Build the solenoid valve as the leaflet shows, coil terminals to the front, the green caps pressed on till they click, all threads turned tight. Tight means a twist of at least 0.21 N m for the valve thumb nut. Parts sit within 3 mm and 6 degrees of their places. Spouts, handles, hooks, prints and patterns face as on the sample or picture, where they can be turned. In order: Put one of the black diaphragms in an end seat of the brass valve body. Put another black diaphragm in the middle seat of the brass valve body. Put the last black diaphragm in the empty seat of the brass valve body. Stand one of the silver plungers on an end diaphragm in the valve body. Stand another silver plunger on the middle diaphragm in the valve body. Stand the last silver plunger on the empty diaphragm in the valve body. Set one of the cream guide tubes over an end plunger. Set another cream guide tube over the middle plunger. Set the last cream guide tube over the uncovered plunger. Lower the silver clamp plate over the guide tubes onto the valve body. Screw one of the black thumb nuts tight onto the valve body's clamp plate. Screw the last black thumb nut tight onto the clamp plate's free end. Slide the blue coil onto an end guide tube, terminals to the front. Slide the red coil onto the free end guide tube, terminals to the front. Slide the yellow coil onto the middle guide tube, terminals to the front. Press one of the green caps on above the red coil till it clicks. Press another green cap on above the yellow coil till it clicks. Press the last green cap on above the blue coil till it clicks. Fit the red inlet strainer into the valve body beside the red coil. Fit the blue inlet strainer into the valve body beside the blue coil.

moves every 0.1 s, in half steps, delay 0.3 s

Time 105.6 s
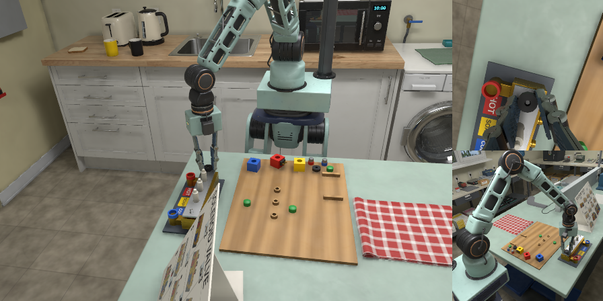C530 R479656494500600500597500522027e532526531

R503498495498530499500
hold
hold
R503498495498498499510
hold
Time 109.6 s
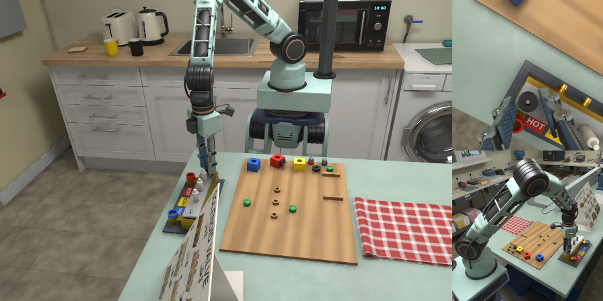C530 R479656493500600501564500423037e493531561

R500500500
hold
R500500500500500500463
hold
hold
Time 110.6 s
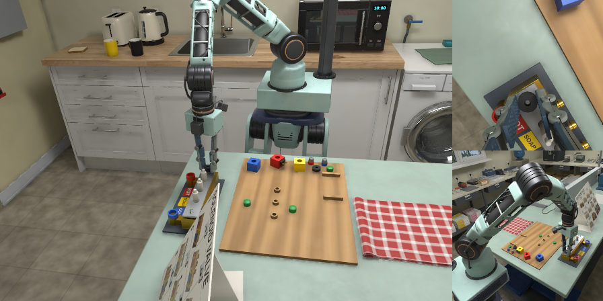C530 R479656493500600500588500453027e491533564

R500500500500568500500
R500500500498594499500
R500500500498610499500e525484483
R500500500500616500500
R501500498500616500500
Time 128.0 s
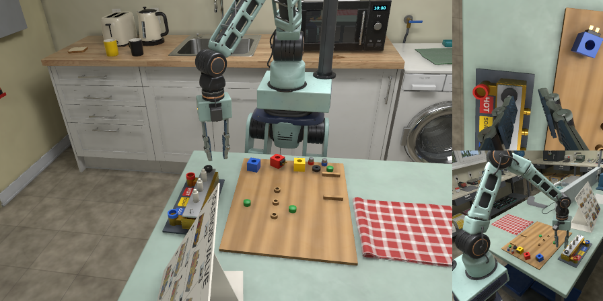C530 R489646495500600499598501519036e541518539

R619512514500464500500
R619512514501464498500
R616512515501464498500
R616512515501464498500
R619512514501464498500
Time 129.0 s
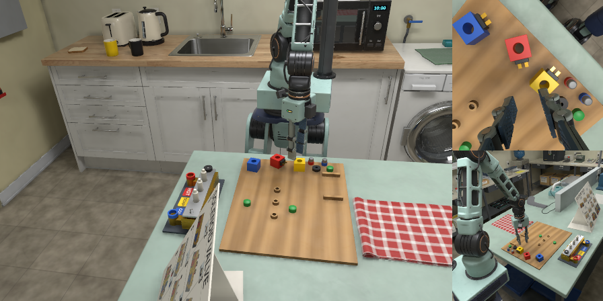C530 R552652503499600500565501576036e562510553

R519526503
R504516500499498497500
R500506500
R500502500
hold
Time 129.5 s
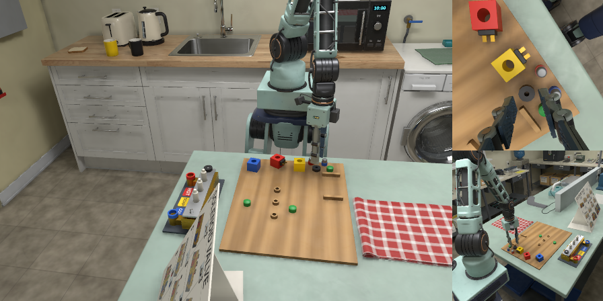C530 R567659505499600500552500585036e568512549

hold
R498508499500498500500
R498516499500496500500
R498528496500496500500
R498532496
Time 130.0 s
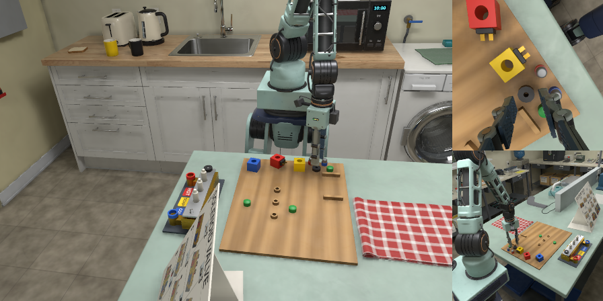C530 R567660505500600500552500586036e567513548

R498528499500498500500
R500520500
hold
hold
hold
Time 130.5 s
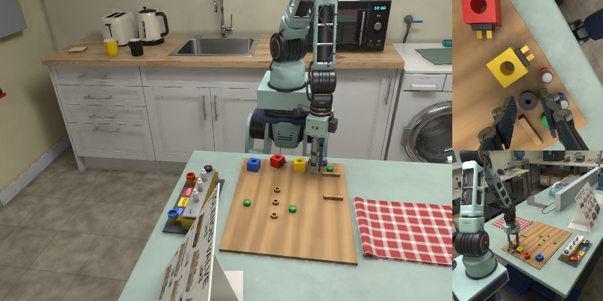C530 R566667504500600500549500587036e568516541

R500500500500500500464
hold
hold
hold
hold
hold
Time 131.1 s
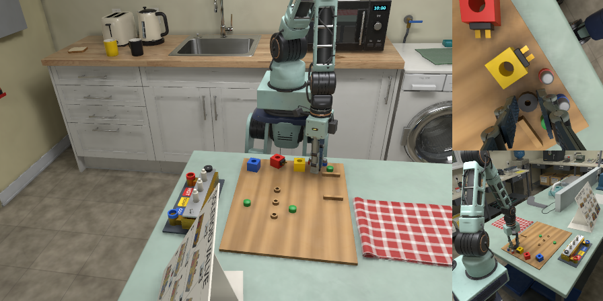C530 R566668504500600500549500587030e568517540

hold
hold
R500488500
R500474500
R495458497500494500500
R490448494500486500500
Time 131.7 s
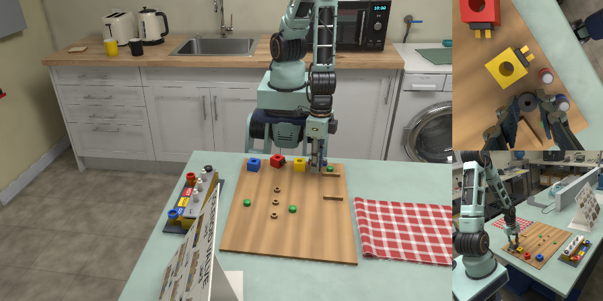C530 R566668504500600500549500587027e568517540

R480454487500472500500
R469470482501460503500
R458482476501448503500e463498498
R452490472500438500500e457502489
R443490466500428500500
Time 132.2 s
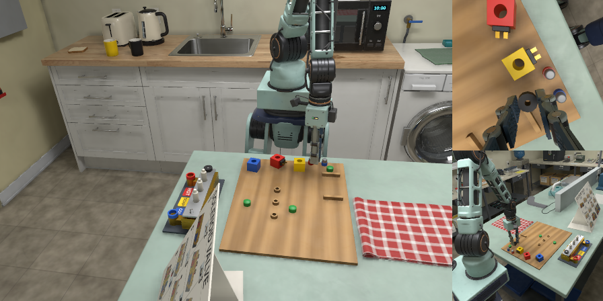C530 R565658503501600500542500591027e565512549

R438490463499422502500
R436490462499420502500
R436490462499416502500
R435490461499416502500
R436490462499418502500
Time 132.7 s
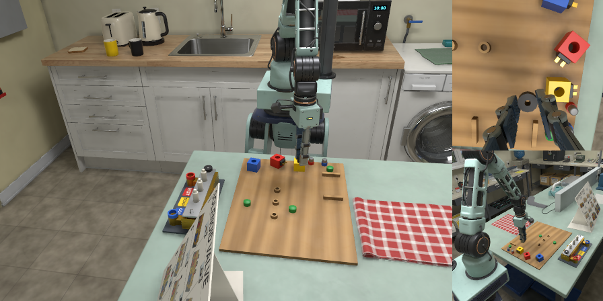C530 R552654496500600500487500599027e555512547

R436488462499416502500
R438490463501418503500
R436490462501418503500
R436490462500416500500
R436488462500418500500
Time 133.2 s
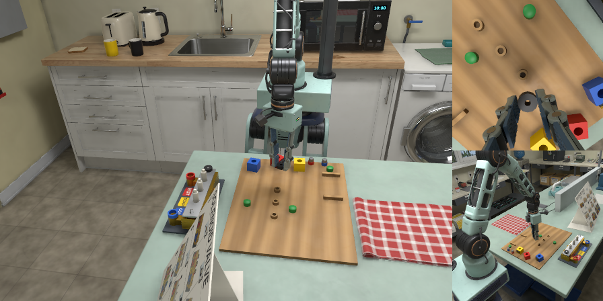C530 R533651484500600500416500555027e542515543

R436488462499418502500
R439490461499418502500
R436490462499416502500
R435490461499416502500e440532493
R436490462499418502500
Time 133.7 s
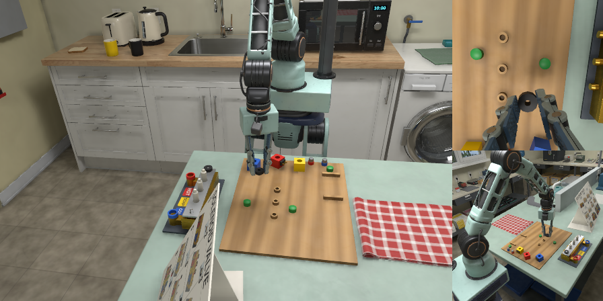C530 R517648475500600500401500488027e529520540

R436488462499416502500
R438488460499416502500
R438490460499416502500
R436490462500416500500
R436490462499418502500
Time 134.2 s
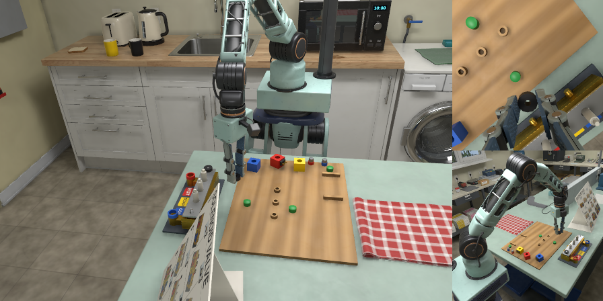C530 R499645463500600500444500417027e514529538

R436490462499418502500
R443490464499422502500
R449492468499430502500
R455498474499442502500
R463508476501452503500
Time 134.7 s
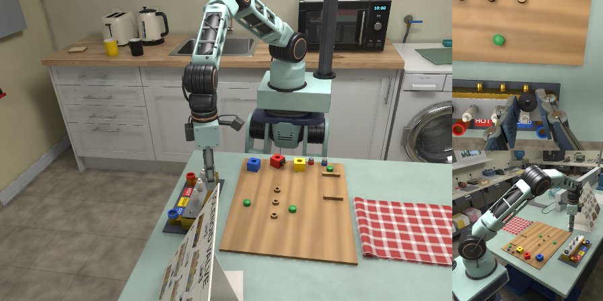C530 R482642453500600500519500402027e502542534

R473528483501464503500
R483542489499476502500
R492540495498488499500
R497530498500496500500
R499516497
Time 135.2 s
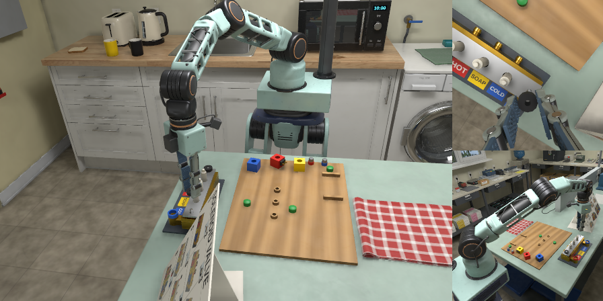C530 R470644446500600500564500423027e498555528

hold
hold
hold
R502504501
R503510499
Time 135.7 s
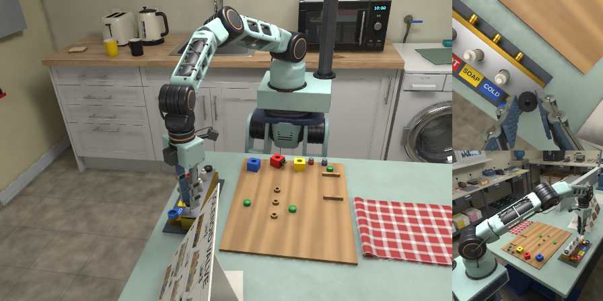C530 R469651445500600500568500427027e497559526

R501514498
R501514498
R500512500
R500510500
R500512500
R500512500
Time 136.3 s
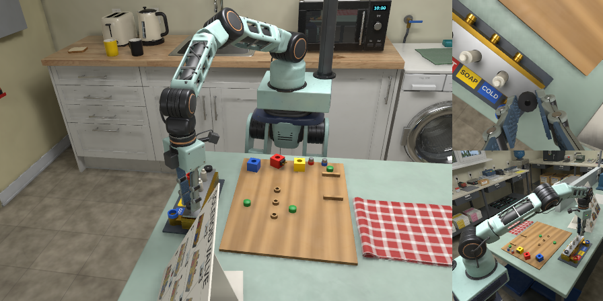C530 R469653445500600500568500427027e497560526

R500506500
hold
hold
R500502500500532500500
R500502500500566500500
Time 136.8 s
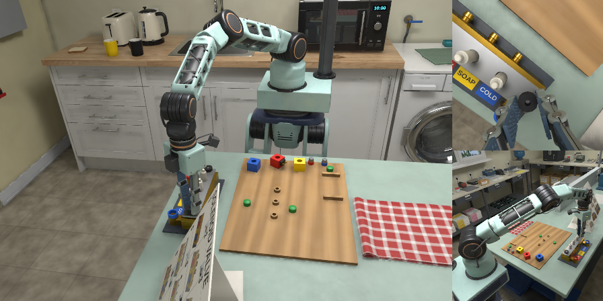C530 R469655445500600500568500427027e496561526

R500502500498592499500
R500502500498606499500
R500502500498612499500
R500502500498612499500
R500502500498612499500
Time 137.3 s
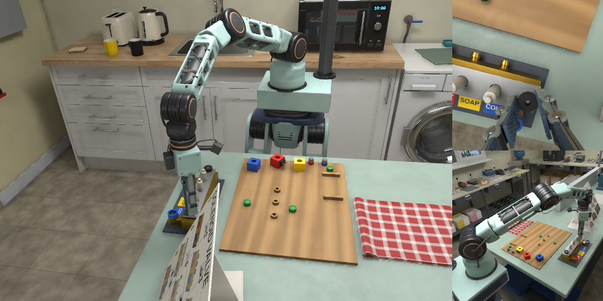C530 R469656445500600500522500403027e498560525

R500502500498614499500e509494494
R500502500500614500500
R500502500500614500500
R502502501498612499500
R502502501498612499500
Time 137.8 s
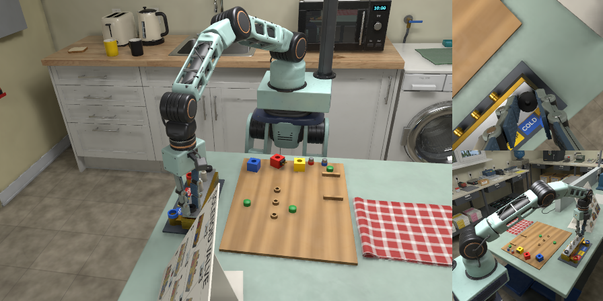C530 R469656445500600500426500433027e502558522

R502502501499612497500
R502502501501612498500
R502502501501614498500
R503502499499614497500
R503502499499610497500
